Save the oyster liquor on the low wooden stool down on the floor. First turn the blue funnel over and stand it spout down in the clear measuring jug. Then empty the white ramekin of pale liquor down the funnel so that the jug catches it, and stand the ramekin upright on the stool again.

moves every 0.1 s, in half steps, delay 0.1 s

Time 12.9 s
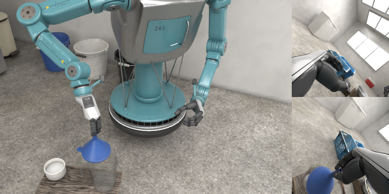C536 R461670434499600500540500408005t516535624i522555625m504555625e397595495 L540680464415500448448500585043t515482624i521424625m504424625e592647566

R602504533
R603502535
R602502533502500500500
R600502533
R602502533
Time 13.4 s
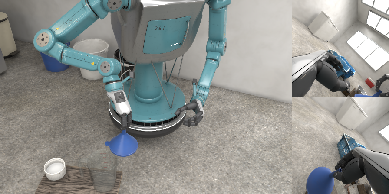C536 R490671444499600500539500408005t516535624i522555625m504555625e413623496 L540680464415500448448500585043t515482624i521424625m504424625e592647566

R602502533500502498500
R600502533
R598502534
R596502532
R591502529m501491496e594538500
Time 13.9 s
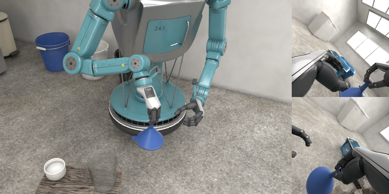C536 R516672453500600500538500407005t516535624i522555625m504555625e439641497 L540680464415500448448500585043t515482624i521424625m504424625e592647566

R578502525500502500500e579526499
R559502519
R539500513
R518500507
hold
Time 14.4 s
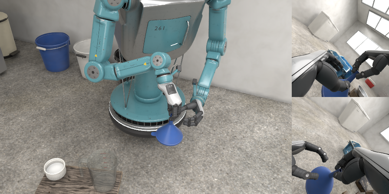C536 R530672457500600500537500407005t516535624i522555625m505555625e453646498 L540680464415500448448500585043t515482624i521424625m504424625e592647566

hold
L489502494504500499500t500495500i500505500m500505500
L477502486508500500500
Rt503519493m500491495 L467500480508500500500t500495500m500505500
L465500478t500496500i500504500m500505500
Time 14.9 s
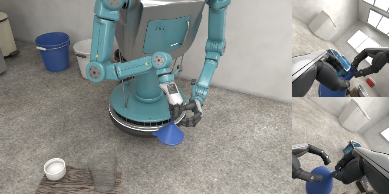C536 R530672457500600500537500407005t516535624i522555625m505555625e453645498 L537680462415502448448497585035t515478624i521428625m504428625e589647565

L469502480504500499500t500496500i500504500m500505500
L475500485502500500500t500496500i500504500m500505500
L486500491t500496500i500504500m500505500
Lt500495500i500504500m500505500
Lt500495500i500504500m500505500
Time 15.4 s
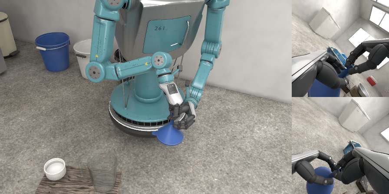C536 R530672457500600500537500407005t516534624i522555625m504555625e453645498 L531680458415503448448495585022t515472625i521435625m504436625e585648561

Lt500495500i500504500m500505500
Lt500496500i500504500m500505500
Lt500500499i500505500m500501500
Lt500500499i500505500m500500499
Li500503500
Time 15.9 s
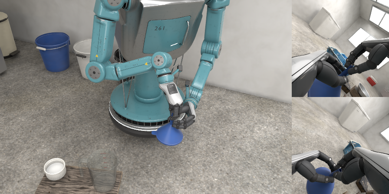C536 R530672457500600500537500407005t517534624i522555625m504555625e453645498 L531680458415503448448495585016t515470624i521440626m504439626e585648561

Lt500491499i500503499m500504499
Lt501484496i500507497m500507498
Lt502479494i499510496m500508498
Lm500508497
Rt501519493i498485494 Li499511496
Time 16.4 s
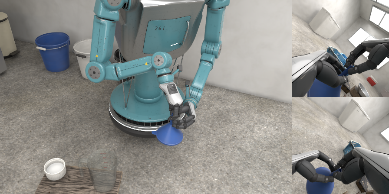C536 R530672457500600500537500407005t517534624i522555625m504554625e453645498 L530680458415503448448495585012t515468624i521441625m504440626e584648562

Rt501516495i498490496m501493497
Rt500499501i499511501m500505500
Rt499468502i500542499m500536502
Rt500445494i502566487m500562492
Rt498438485i499558484m500565484
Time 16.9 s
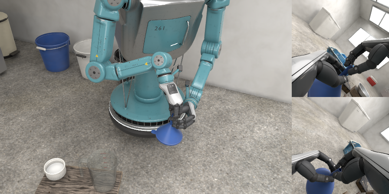C536 R530672457500600500537500407042t516520627i522580627m504574627e453645498 L531680458415503448448495585012t515468624i521441625m504441626e585648562

Rt500456481i498533485m500541484
Rt498479486m500517490
Rt500492493i499507495m500507495
Rt500497496i500505496
R500492500t500503503i500496504m500495504 L500500500507500505500
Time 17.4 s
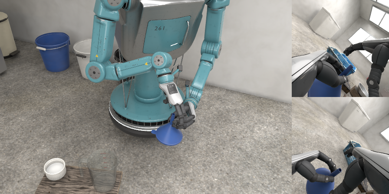C536 R530672457500600500537500407096t515465608i521628609m504629610e453645498 L531680458415503448448495585012t515468624i521441625m504441626e585648562

R500474498500496500500t500504504i500494505m500495504 L500500500518500511500
R499452496500494500500m500495504 L500500500537498521500
R497434496500492500500t500504503i500498501m501500500 L500500500555498532500
R497426495500488500500t500503501i500496502m500499500 L500500502570498543500
R496424493500484500500t499500500i500499500m500499501e518490456 L500500500581496549500
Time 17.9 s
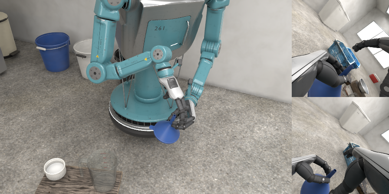C536 R529659456500600500543500410096t515470612i521622613m504624613e455645493 L531680458415502448453452574012t515468624i521441625m504441626e584648566

R496436493500484502500t500501501i500498501m500499501e514488456 L500500500588498552500e478502494
R497456495500484502500t500506504i500495503m500497502 L498500500588498552500e517502462
R497474495500490500500t501500500i500501500m500499501 L498500500588498552500e564498432
R497490496500496500500t500503501i500499500m500498501 L500502502590498552500e581490417
Rt500498499i500504498m500501500 L502504502592498551500
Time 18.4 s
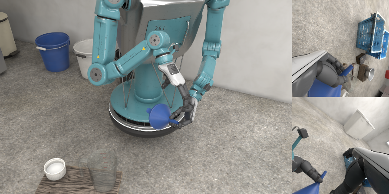C536 R528648455500600500552500415096t515472614i521620615m504622615e457643486 L530680458415502447491401511012t515468624i521441625m504441626e591647555

L502504502590500552500e522490426
L500502500590500554500t501482494m501508496
L502500500590498554500
L500500500588498554500
L500500500588498552500
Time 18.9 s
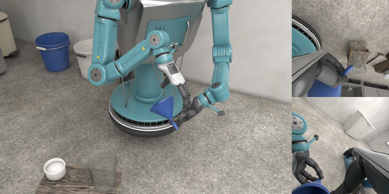C536 R528649455500600500552500415096t515471614i521622614m504623615e457643486 L531680458415503447533425443012t515468624i521441625m505441625e592645537

L500500498583498551500
L500498498576498546500
L500500500565498538500
L500500502546500528500e493476453
L500502500528500517500
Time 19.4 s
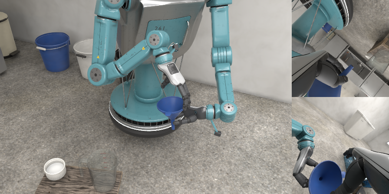C536 R528649455500600500552500415096t515471614i521622614m504623615e457643486 L531680458415502448552495415012t515468624i521441625m505441625e587639521

L500502500
R500500500
hold
hold
hold
hold
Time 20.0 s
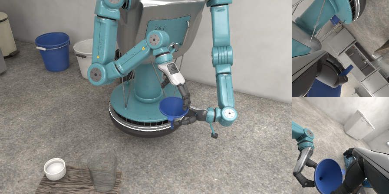C536 R528649455500600500552500415096t515471614i521622614m504623615e457643486 L530680458415502448552504415012t515468624i521441625m505441625e587638520

R502514498505500497500i500499500m500499500
R503530495511500496500
R504542497511500496500
R502544500509500496500
R500540500
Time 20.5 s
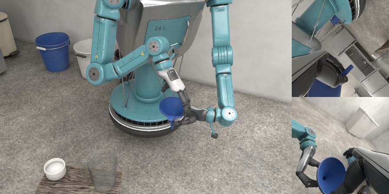C536 R529656455502600507552505415096t515471614i521621614m504622615e454643489 L530680458415502448552504415012t515468624i521441625m505441625e587638520

R500530502
R502516502
hold
R500502500
hold
hold
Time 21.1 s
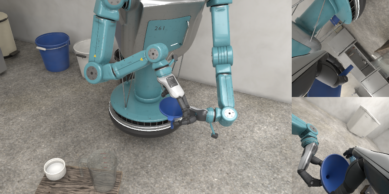C536 R529660455503600508552505415096t515471614i521621614m504622615e453644491 L530680458415502448552504415012t515468624i521441625m505441625e587638520

Rt500505503i500496503m500495504
Rt500511507i500491507m500490508
Rt500512507i500490508m500489508
Ri500489507m500488506
Ri500487506m500487504
Rt500493497i500494503m500488502
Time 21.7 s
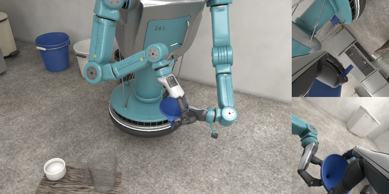C536 R529660455503600508552505415096t515482620i521611622m504609624e453644491 L530680458415503448552504415012t516468624i521441625m505441625e587638520

Rt500495497m500501500
Rt500503500i500495502m500503499
Rt500509502i500492502m500501499 L502498498t500482494i500510496m500509496
Rt500509502i500491502m500498500
Rt500508503i500488504m500494502
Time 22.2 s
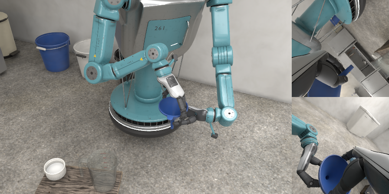C536 R529660455503600508552505415096t515482619i521606624m504605624e453644491 L531680458415502448552504415012t515468624i522441625m505440625e587638520

Rt500509503i500487504m500495502
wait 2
Ri499488503
Lt501487496i499507498m500507497
Lt500495499i500502499m500502499
Ri499488503 Lt500501500i500499500m500499500
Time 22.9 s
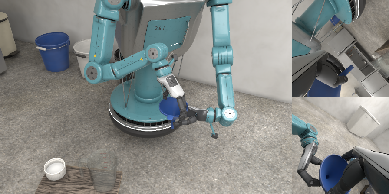C536 R529660455503600508552505415096t516484621i521605624m504603626e453644491 L531680458415502448552504415013t515468625i522441625m505440625e587638519

Lt500501500i500499500m500499500
Lt500502500i500498500m500498500
Lt500502500i500498500m500498500
Lt499505500i500494500m500493500
Rt498506501 Lt499509499i500490500m500489499
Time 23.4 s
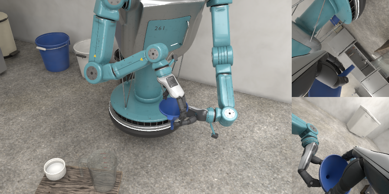C536 R529660455503600508552505415096t516484621i521605624m504603626e453644491 L531680458415502448552504415020t515472625i522437625m505436626e587638519

L500500500502500500500t500506499m500491499
Lt500503500i499495500m500496500
Rt499506501i500487504
hold
R498500498 L503502504
